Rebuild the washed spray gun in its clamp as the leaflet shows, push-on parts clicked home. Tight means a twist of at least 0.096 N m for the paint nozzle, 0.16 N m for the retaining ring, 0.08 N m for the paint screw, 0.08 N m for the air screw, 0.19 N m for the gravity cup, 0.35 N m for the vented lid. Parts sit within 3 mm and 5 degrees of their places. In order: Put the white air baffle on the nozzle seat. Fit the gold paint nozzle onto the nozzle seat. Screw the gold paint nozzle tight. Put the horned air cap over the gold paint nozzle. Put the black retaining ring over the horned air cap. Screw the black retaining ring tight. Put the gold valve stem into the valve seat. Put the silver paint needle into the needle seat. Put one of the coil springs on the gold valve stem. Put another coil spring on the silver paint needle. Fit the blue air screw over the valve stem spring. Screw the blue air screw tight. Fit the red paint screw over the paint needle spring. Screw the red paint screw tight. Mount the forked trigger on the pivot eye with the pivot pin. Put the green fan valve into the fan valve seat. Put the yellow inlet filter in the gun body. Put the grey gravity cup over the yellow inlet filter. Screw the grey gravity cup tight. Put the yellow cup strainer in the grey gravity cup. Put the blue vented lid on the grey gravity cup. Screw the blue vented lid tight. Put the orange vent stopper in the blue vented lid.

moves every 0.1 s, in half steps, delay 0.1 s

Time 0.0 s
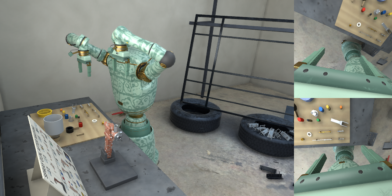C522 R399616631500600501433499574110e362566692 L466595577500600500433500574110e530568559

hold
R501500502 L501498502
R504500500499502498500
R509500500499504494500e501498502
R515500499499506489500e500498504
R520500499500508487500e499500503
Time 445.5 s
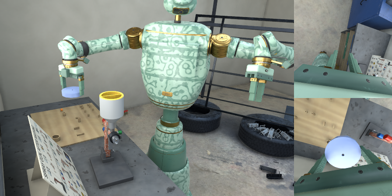C522 R420599505500600501592500461100e411562574 L607581455489594467416474452034e665552516

R566440437499464498500
R566440437499462498500
R568442437500462500500e534456423
R570442436498464501500e538444426
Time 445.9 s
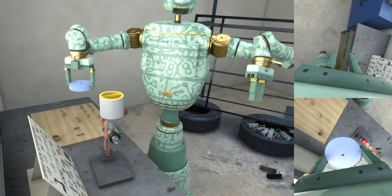C522 R435586491500600501599500489100e417554557 L606581455489594467416474452034e665552516

R571444433497464499500e546448428
R571448433497464499500e552446432
R571452433498462501500
R573456432498462501500
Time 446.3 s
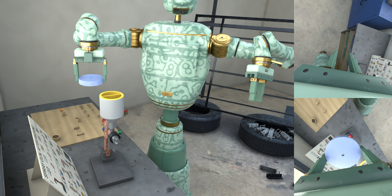C522 R450575476500600501599500517100e429542541 L606581455489594467416474452034e665552516

R574462431497464499500e583468431
R575472428497464499500e593474437
R569494434497462499500e593494446
R559516444498462501500e585508459
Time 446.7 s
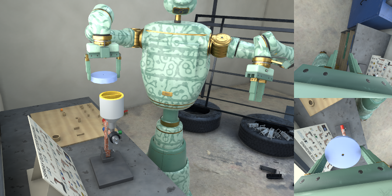C522 R466569460500600501590499544100e449537527 L607581455489594467416474452034e665552516

R536532465498464501500e554522474
R517538484498466501500
R503526496497478499500
hold
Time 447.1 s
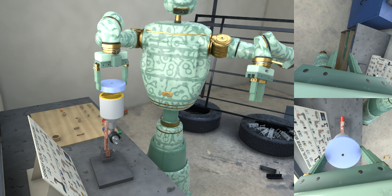C522 R471575455500600500577500564100e457542523 L606581454489594467416473452034e665552516

hold
hold
R499518498502500499500
R495534496
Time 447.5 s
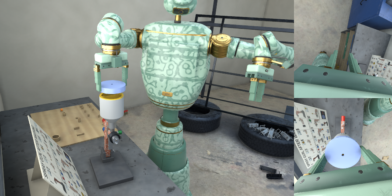C522 R471577455500600500577500564100e457543523 L607581455489594467416473452034e665552516

R496530497
R498518501
R501512502
R501510502
